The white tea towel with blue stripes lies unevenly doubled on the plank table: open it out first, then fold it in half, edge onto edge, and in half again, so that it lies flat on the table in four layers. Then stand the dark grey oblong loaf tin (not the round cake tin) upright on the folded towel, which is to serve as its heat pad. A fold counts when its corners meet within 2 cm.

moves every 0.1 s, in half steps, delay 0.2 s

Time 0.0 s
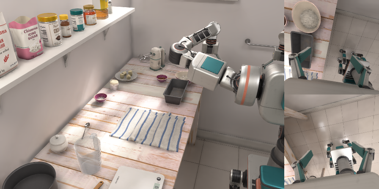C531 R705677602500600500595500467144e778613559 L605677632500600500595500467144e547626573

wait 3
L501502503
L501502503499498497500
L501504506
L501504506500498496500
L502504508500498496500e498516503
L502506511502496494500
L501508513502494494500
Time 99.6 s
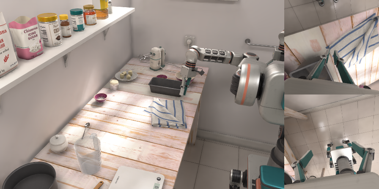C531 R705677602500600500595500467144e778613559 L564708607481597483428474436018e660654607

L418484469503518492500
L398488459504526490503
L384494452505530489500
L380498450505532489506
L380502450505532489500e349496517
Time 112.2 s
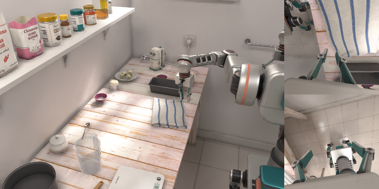C531 R705677602500600500595500467144e778613559 L564705584512598515420501560033e630652615

L491498421499544502500e435506499
L492500424500544500500e433500497
L491502421500544500500e432506495
L491504421499544502500e433518490
L490504423497546501500e432522487
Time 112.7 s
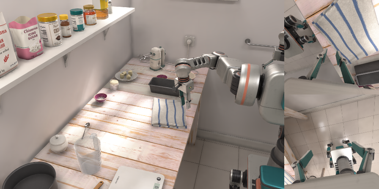C531 R705677602500600500595500467144e778613559 L562705566516598510445500584036e615655615

L491506425497546501500
L490506427500546500500e434534481
L490508434500544500500e442532480
L489510443499544502500e454532480
L490510456499544502500e469532485
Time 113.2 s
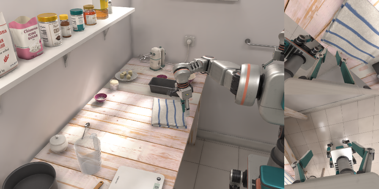C531 R705677602500600500595500467144e778613559 L560706549517598504477500597036e600660612

L493510467499542502500e480524490
L494506480499530502500
hold
hold
hold
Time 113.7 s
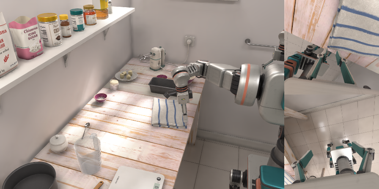C531 R705677602500600500595500467144e778613559 L558708541517599499506500600036e592665609

hold
L500520496500500500493
L502540494500500500492
L503550492
L502548494
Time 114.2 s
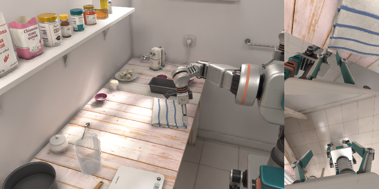C531 R705677602500600500595500467144e778613559 L558710540517599499507500600036e592666609

L500538496
L500528500500500500490
L501516506
L501508510500500500491
L500504512
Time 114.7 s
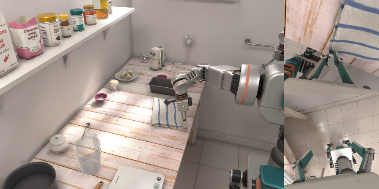C531 R705677602500600500595500467144e778613559 L558719539517599499507500600018e594671608

L501504513500500500495
L501502510500500500495
L502500508
L501500506
L501500503
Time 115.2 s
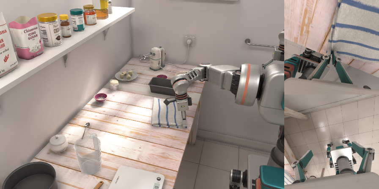C531 R705677602500600500595500467144e778613559 L559720542517599499507500600006e596671609

L499500497
L500498493
L500496488
L500496488
hold
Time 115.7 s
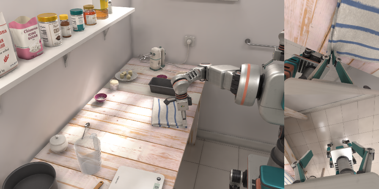C531 R705677602500600500595500467144e778613559 L559720541517599499507500600006e597671609

L500498496
hold
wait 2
L499504494
L498506492
hold
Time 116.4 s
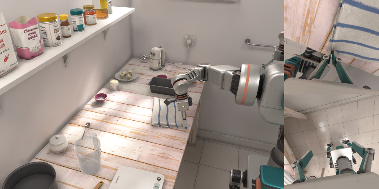C531 R705677602500600500595500467144e778613559 L559719540517599499507500600006e595671609

L499502497500500500512
hold
hold
hold
L499500497
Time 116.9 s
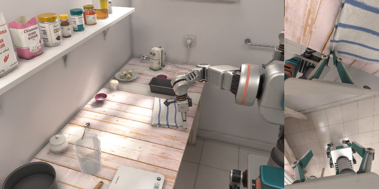C531 R705677602500600500595500467144e778613559 L559720539517599499507500600018e594671608

L499500487
L499500476
L500502467
L500496467500500500504
L500474481e476502489
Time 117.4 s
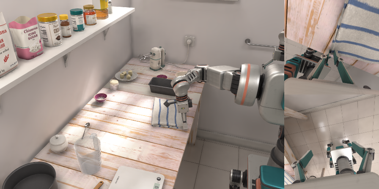C531 R705677602500600500595500467144e778613559 L558720536517599499507500600018e592672607

L500450500500500500522
L499438523
L501442536
L501462532
L501482517
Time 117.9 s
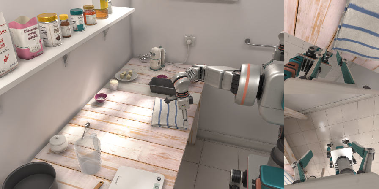C531 R705677602500600500595500467144e778613559 L558712535517599499507500600040e587670606

hold
L500500500500500500500
hold
L504500505500500500506
L513494532501502503500
L525488566501504506524
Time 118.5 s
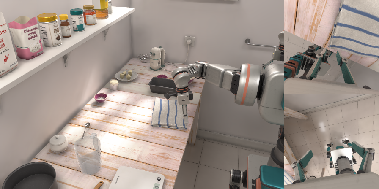C531 R705677602500600500595500467144e778613559 L559708538517599499507500600040e590667608

L538486593500508507500
L544488606502508508529e652478530
L546490610502508508500
L545492612503506507524
L545494612503506507500
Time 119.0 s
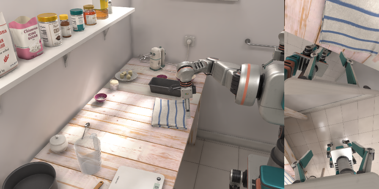C531 R705677602500600500595500467144e778613559 L564706553513599498511500599077e611663614

L544496613503508507524
L541496614503508507500e631480472
L538496615503508507524
L537498614502506508500
L531500612504508509512
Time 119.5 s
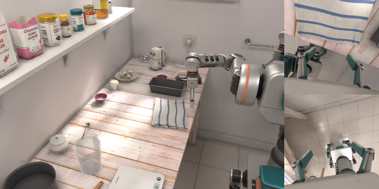C531 R705677602500600500595500467144e778613559 L574705578507600498516500599119e645657612

L524500600505508508500
L516500583503506507500e537506483
L507500552502504504500e518512490
hold
hold
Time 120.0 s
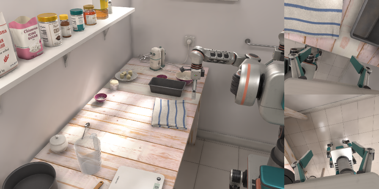C531 R705677602500600500595500467144e778613559 L580704602501600499522501598144e663655606

hold
hold
hold
L500500500
L490486508500502500500
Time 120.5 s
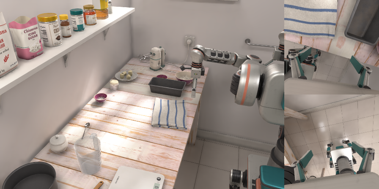C531 R705677602500600500595500467144e778613559 L581704605500600500523500597144e664657605

L472464525
L450448544500504500500
L431448563500506500500
L420456573500506500500
L416468579502506501500
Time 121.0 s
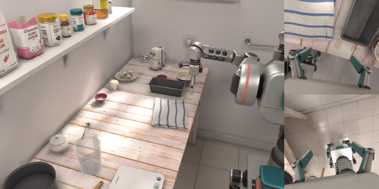C531 R705677602500600500595500467144e778613559 L577699609500600500524500597144e659653608

L414478583502506501500
L411488583502506501500e408484522
L412496582502506501500
L414504578
L427510570503506502500
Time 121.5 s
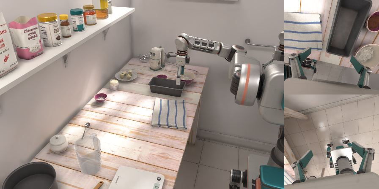C531 R705677602500600500595500467144e778613559 L558692626500600499528501596144e639644614

L441514555503506502500
L460514536
L479508518
hold
hold
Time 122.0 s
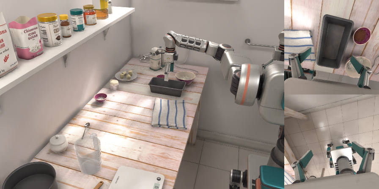C531 R705677602500600500595500467144e778613559 L543694640500600499532501595144e622643616

hold
hold
L499528502
L499556502
L500584500
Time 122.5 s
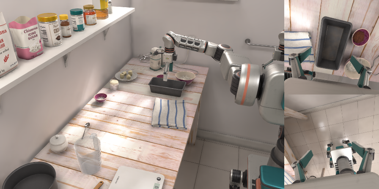C531 R705677602500600500595500467144e778613559 L542694640499600500532500595144e622644616

L502592501
L501584498
L500566500
L500540500
L500518500
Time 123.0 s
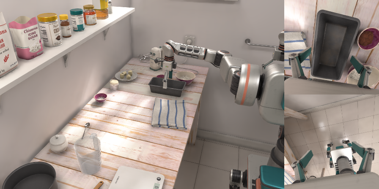C531 R705677602500600500595500467144e778613559 L542711641499600500532500595144e622654616

hold
L500500500500500500466
hold
hold
hold
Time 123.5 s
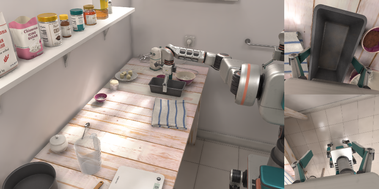C531 R705677602500600500595500467144e778613559 L542716641499600500532500595143e622657615

hold
hold
L499484494
L498466485
L497448472
L496442457500502500500
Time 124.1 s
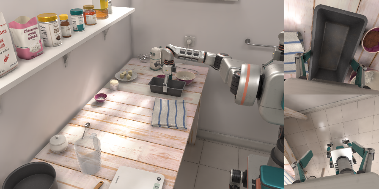C531 R705677602500600500595500467144e778613559 L542715640499600500533500595128e622657615

L497448448500508500500
L497456441498514499500e503492499
L499462435498526499500e500502500
L499468431498536499500e500508500
L499474431500542500500e498510499
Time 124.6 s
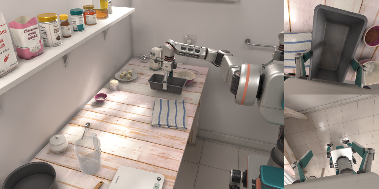C531 R705677602500600500595500467144e778613559 L541704630500600500538500592128e623652616

L499480431500544500500e496514500
L499484428498544499500e494516498
L500490426498544499500
L500492426498544499500
L500494426499546502500
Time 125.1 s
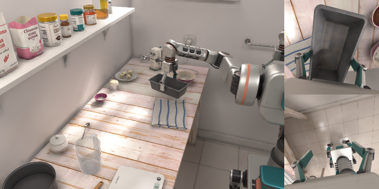C531 R705677602500600500595500467144e778613559 L541699614500600501567500575128e623655616

L500498426499546502500
L501502427500544500500
L500508426498544499500
L500510426498544499500
L501516427498546499500e475528494
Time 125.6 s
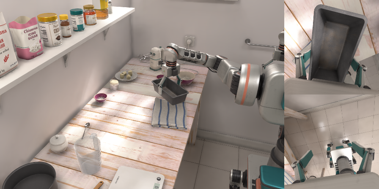C531 R705677602500600500595500467144e778613559 L541699597500600501589500546128e619661615

L502522430498544499500e480522494
L501528435500544500500e480524494
L501534439499544502500e482534491
L500542448499544502500e486540489
L500546460498542499500e490536489
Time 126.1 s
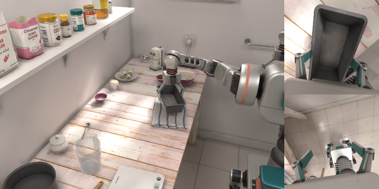C531 R705677602500600500595500467144e778612559 L541704582500600501599500512128e614667613

L500542474498528499500e496530491
L500534486e502524494
L500520496
hold
hold
